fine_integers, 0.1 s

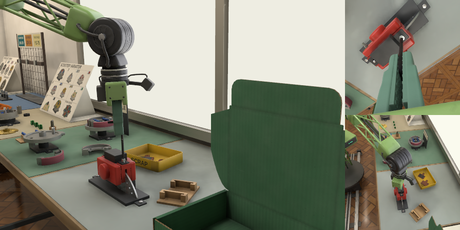R 1023 -94 157, 2 0 -100, 34 -94 0, 4. Base. Camera 1285 -922 395, -15 97 -21, 99 15 -2
102319,-9446,15660,-30944,-5376,-326,433,0,0,0

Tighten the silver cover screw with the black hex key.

102330,-9447,15648,-30943,-5381,-322,0,0,-10,-4
